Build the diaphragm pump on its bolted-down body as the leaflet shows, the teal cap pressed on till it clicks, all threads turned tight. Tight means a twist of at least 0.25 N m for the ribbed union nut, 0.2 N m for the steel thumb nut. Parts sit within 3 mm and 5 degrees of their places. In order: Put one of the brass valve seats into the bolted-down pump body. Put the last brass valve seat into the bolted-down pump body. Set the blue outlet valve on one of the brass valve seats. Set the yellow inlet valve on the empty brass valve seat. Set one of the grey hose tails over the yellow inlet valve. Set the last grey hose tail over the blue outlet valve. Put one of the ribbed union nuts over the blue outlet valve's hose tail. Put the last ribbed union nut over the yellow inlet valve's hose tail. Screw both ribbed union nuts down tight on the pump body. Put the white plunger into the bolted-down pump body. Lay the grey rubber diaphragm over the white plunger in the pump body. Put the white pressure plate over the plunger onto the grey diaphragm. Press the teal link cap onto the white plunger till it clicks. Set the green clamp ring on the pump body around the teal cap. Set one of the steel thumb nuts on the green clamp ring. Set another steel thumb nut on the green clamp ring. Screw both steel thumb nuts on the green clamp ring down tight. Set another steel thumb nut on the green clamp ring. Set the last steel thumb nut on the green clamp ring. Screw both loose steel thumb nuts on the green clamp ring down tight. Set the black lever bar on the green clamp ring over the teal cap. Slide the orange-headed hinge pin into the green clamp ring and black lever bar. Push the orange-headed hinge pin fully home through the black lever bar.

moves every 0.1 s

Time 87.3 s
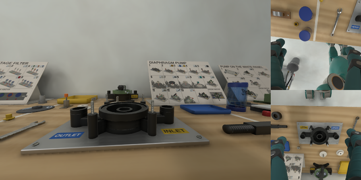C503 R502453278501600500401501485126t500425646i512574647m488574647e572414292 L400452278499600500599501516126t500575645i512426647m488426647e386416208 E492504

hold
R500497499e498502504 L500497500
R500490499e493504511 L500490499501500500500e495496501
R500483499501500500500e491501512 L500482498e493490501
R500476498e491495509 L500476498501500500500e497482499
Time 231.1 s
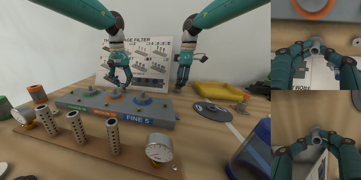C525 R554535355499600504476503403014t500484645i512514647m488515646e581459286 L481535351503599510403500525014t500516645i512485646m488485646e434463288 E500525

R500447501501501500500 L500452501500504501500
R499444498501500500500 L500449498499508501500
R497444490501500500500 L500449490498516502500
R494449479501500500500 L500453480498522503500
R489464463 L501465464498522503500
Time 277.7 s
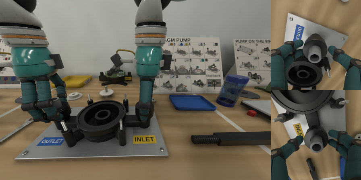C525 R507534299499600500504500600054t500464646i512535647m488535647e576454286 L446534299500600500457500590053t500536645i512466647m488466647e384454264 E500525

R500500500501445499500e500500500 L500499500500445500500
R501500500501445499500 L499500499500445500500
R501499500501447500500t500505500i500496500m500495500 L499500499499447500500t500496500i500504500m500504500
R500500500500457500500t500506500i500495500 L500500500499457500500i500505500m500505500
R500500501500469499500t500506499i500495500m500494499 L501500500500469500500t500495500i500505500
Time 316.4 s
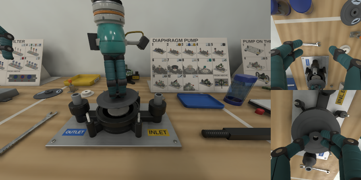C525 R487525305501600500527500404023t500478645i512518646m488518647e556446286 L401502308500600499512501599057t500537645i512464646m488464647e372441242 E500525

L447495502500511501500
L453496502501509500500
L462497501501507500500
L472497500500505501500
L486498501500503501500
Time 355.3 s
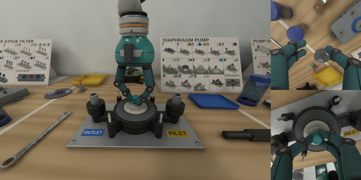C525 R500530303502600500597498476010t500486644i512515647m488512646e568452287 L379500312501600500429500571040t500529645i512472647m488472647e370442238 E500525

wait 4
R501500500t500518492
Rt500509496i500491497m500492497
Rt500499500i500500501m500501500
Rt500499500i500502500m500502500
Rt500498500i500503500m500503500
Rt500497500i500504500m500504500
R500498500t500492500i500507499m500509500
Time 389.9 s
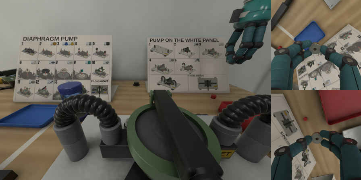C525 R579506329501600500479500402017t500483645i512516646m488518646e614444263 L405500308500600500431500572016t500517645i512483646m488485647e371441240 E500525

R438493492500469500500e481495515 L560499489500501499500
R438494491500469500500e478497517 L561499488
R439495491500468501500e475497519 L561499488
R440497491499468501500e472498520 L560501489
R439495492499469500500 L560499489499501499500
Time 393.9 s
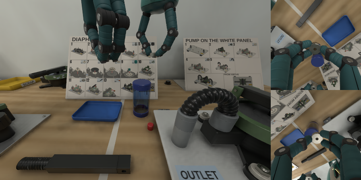C525 R513500319500600500583500444017t500483645i512516646m488518646e580442283 L484500294500600500432500574016t500517645i512483646m488485647e414433276 E500525

B495538501
B495538500
B495539500
B496539500
B495540500
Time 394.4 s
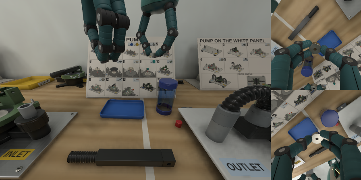C525 R513500319500600500583500444017t500483645i512516646m488518646e580442283 L484500294500600500432500574016t500517645i512483646m488485647e414433276 E500525

B495540500
B495540501
B495540501
B495540500
B495540500
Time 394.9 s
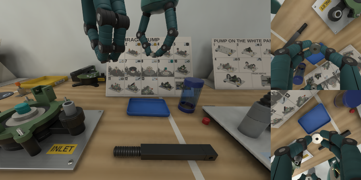C525 R513500319500600500583500444017t500483645i512516646m488518646e580442283 L484500294500600500432500574016t500517645i512483646m488485647e414433276 E500525

B495539500
B495539500
B495538500
B496538500
B496537501
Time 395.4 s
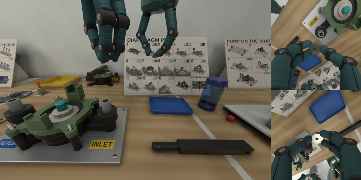C525 R513500319500600500583500444017t500483645i512516646m488518646e580442283 L484500294500600500432500574016t500517645i512483646m488485647e414433276 E500525

B496536501
B495535500
B495533500
B496532500
B497531500
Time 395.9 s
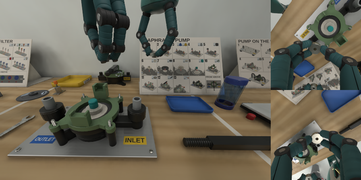C525 R513500319500600500583500444017t500483645i512516646m488518646e578442283 L484500294500600501432500574016t500517645i512483646m488485647e412433276 E500525

B496530500
B496529500
B497527500
B497525500
B497524501
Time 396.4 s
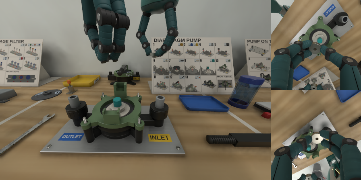C525 R513500319500600500583500444017t500483645i512516646m488518646e578442283 L484500294500600500432500574016t500517645i512483646m488485647e412433276 E500525

Rt500507498i500493498 B497522501
B497521500
B498519500
B498517500
B498514500
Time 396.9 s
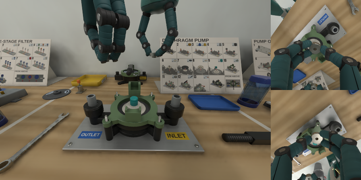C525 R513500319500600500583500444017t500483645i512516646m488518646e579442283 L484500294500600500432500574016t500517645i512483646m488485647e413433276 E500525

B499512500
B499510500
B499509500
B499507500
B499504500
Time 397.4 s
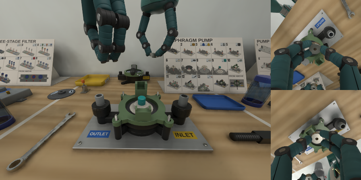C525 R513500319500600500583500444017t500483645i512516646m488518646e578442283 L484500294500600500432500574016t500517645i512483646m488485647e413433276 E500525

B500502500
hold
hold
hold
hold
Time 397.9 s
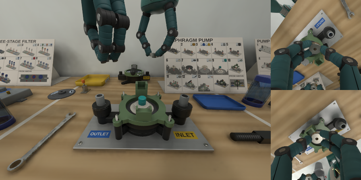C525 R513500319500600500583500444017t500483645i512516646m488518646e578442283 L484500294500600500432500574016t500517645i512483646m488485647e412433275 E500525

R505516498 L503517496
R511534497 L506535492500501500500
R514546497 L507546490500501501500
R512546497499500500500 L507546491501501501500
R507540497 L504538494
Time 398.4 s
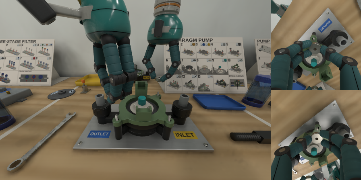C525 R519520317500600498583499444017t500483645i512516646m488518646e583451283 L487520290498600501433498575016t500517645i512483646m488485647e415441280 E500525

R503529498 L501528497t500493498m500508497
R501515499 L500515498
hold
L501500500
hold
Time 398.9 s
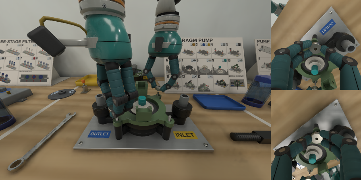C525 R519526317500600499583499444017t500483645i512516646m488518646e584455284 L487526290499600501433498575016t500518646i512484646m488486646e417446282 E500525

hold
hold
R500501501500500501500 L500501500
R500503501501500503500 L501503500
R500504501500500504500 L501505500500500501500
R500505501500500503500 L501505500
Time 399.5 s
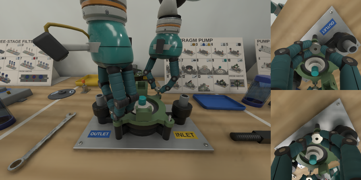C525 R519527317496600499583503444017t500483645i512516646m488518646e585456284 L487527290498600501433498575016t500518646i512484646m488486646e417446282 E500525

R500506501 L501505500
R500506500 L500506500
R500506500 L499506500
R500505500 L499505500
R499505500 L500505500
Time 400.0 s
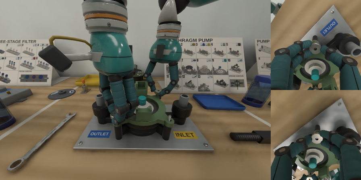C525 R519530318496600499583503444017t500483645i512516646m488518646e586458284 L487530290498600501434498575016t500518646i512484646m488486646e418448283 E500525

R500500500 L500500500
hold
Lt500491497m500506498
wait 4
Rt500509497i500494498m500496499 L500500500
L500502500
L500504501
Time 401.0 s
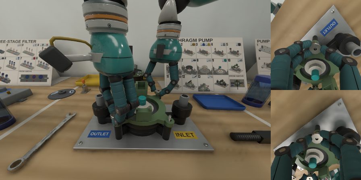C525 R519530318496600499583503444017t500483646i512516646m488518646e586458284 L487530290498600501433498575016t500517646i512484646m488486646e418448283 E500525

L500505501
R500500500 L500499500
hold
hold
L500500500
hold
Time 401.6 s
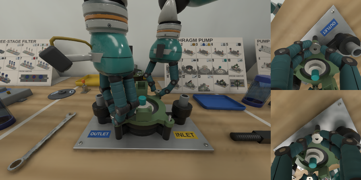C525 R519529318496600499583503444017t500483646i512516646m488518646e586458284 L487530290498600501434498575016t500517646i512483646m488485646e418448283 E500525

hold
R500502499500512498500 L500501501499511499500t500496499i500503499m500504499
R500504499500525496500t500507497i500495498m500496499 L500502501499525498500t500501500i500501500m500501500
R500504499499539497500 L500502501499540498500t500499500i500501500m500500501
R501503499499551499500 L500501501500552499500t500499500i500501500m500501500
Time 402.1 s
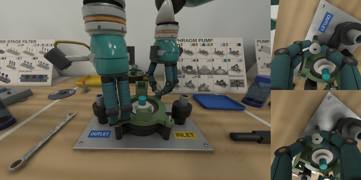C525 R519530318499600500550501414016t500483645i512516646m488518646e584457284 L488531290500600500474500596018t500518646i512482647m488485647e417450283 E500525

R501503499499557500500 L500501500501557500500t500499500m500501500e500502501
R501503499499558500500t500510497i500493498m500495499 L500501500501557500500m500501499
R500502499499558500500t500511496m500494498e498494500 L500500500501557500500
R500502499499555501500t500508497i500495499m500495499 L500500501501555500500t500503499i500498499m500497499
R500502499499544501500t500503499i500498500m500499500 L500500501500544500500t500505499i500495499m500495499
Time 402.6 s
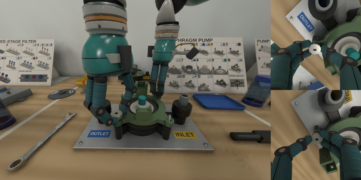C525 R520530318500600500450500413016t500483645i512515646m488517646e583454284 L488530290500600500570500571020t500519646i512481647m488483646e417452283 E500525

R500502499499529500500t500499500i500501500m500501500 L500500501500528500500t500506499i500495499m500494499
R499502499500505500500t500498500i500502500m500503500 L500500501500504500500t500503500i500497500
R499502499500482500500t500497500i500504500m500504500 L500500500500481500500i500500501m500498500
R499501500500461500500 L500500500500462500500m500499501e500495499
R499500500501448499500i500502500m500501500 L499500500500449500500i500501500m500500501
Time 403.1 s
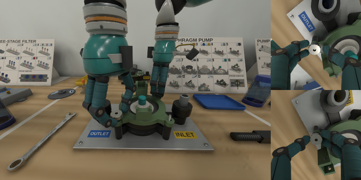C525 R519530317500600500474500403024t500479645i512519646m488521646e583455284 L488530290500600500550500587028t500523645i512478647m488478646e417452283 E500525

R499500500501444499500m500499500 L499500500500444500500
R499501500500443499500t500499500m500499500 L499500500499442500500
R500500500500442500500i500501500 L500500500499442500500e501494499
R500500500500445500500t500504500i500498501m500497501 L500500500499445501500t500496500i500504500m500504500
R500500500501456500500t500504500i500497501m500496501 L500500499500456501500m500505500
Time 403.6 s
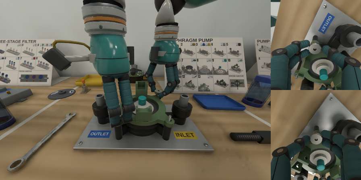C525 R519530317500600500564500423023t500479645i512519646m488520646e584457284 L488530290500600500457500590027t500523645i512479646m488479647e417450283 E500525

R499501500501472500500t500501500i500501500m500500501 L499500500500472500500t500496500i500504500m500505500
R500500500500496500500t500504499i500498499m500498499 L499500500500496500500t500499500i500501500m500501500
R500500500499519500500t500508497i500495498m500495498e499495500 L500500500500519500500t500493498i500505498m500505498
R500500500499539500500t500511496i500493498m500493497 L501500500500539500500t500489496i500509497m500509497
R501500500500551500500t500511495i500492497m500493497 L501500501500551500500t500490496i500508497m500507497
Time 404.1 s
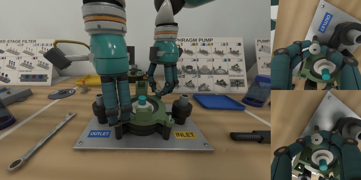C525 R519531317500600500550500413016t500483645i512517646m488516646e583457284 L488530290500600500473500596017t500517645i512482646m488484646e417450283 E500525

R501500500500556500500t500510496 L501500501500556499500t500491497i500509498m500507498e499502500
R501499500499557501500t500511496 L500500500501557499500t500490497i500511497m500508498
R501499499499558501500t500512495i500492497m500494497 L500500500501558500500t500489496i500512496m500509497
R501500499500556500500t500509496i500494498m500495498 L500500500501556500500t500491497i500509497m500507498
R501499499500544500500t500503499i500498500m500498500 L500500501501544500500t500497499i500503499m500502499
